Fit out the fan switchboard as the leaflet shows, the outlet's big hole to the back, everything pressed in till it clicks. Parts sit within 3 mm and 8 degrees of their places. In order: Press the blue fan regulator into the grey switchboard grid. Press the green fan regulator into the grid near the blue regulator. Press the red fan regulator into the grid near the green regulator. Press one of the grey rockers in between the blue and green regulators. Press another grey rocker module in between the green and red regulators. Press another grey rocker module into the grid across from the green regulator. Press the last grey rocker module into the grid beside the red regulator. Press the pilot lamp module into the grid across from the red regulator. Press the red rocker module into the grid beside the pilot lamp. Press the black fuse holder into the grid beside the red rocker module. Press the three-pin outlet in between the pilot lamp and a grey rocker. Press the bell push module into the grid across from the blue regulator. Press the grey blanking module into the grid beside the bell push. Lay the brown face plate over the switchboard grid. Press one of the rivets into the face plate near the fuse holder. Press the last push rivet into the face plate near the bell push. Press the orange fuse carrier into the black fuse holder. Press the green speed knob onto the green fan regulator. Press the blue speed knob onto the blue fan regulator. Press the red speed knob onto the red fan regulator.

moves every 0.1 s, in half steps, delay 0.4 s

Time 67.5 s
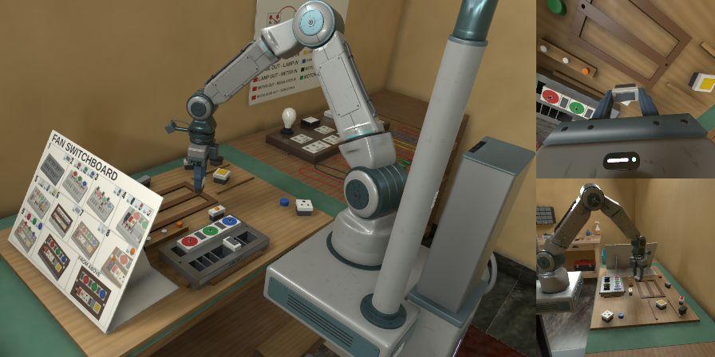C528 R471658520500600500503500600044e537543509

R492504404498448500500
R492506400498450500500
R492510398500454500500
R492516406500460500500
R494520418500468500500
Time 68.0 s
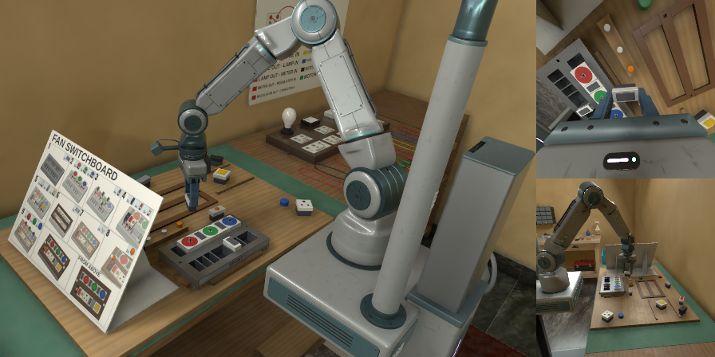C528 R469658496500600500456500590044e534540503

R495524440498480500500
R499524462498490500500
R500516482
R500506494500498502500
hold
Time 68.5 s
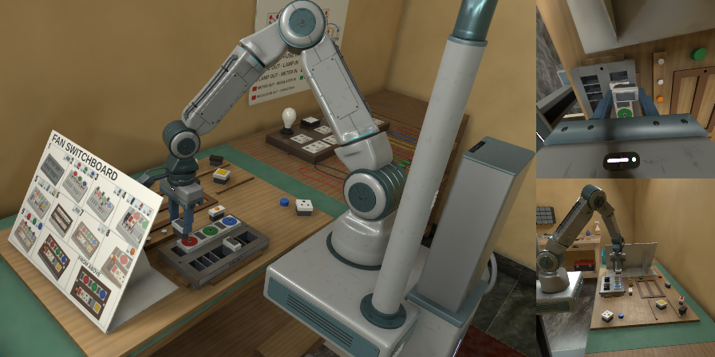C528 R467662471500600500426500568044e526542496

hold
R500508502
R502516500
R502518500
R500516500
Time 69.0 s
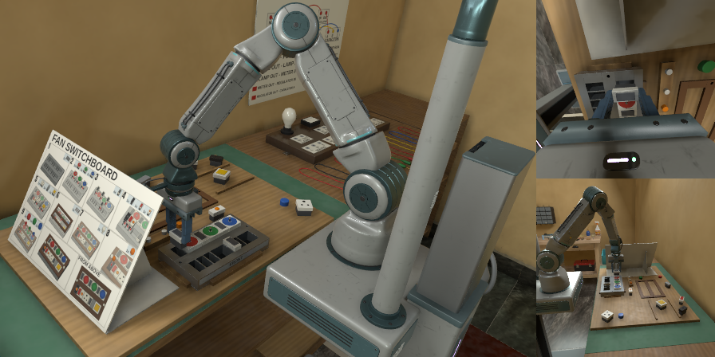C528 R467665467499600500424500565044e523544495

R500516500
R500514500
R500514500
R500514500
R500516500
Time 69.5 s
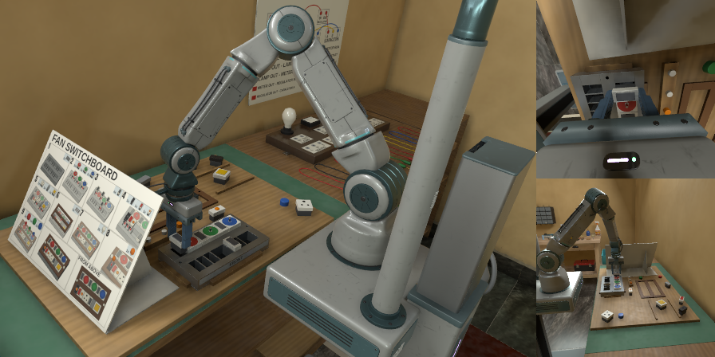C528 R467668467500600500424500565044e521545495

R502516500
R502518502
R500518502
R500520502
R500524500
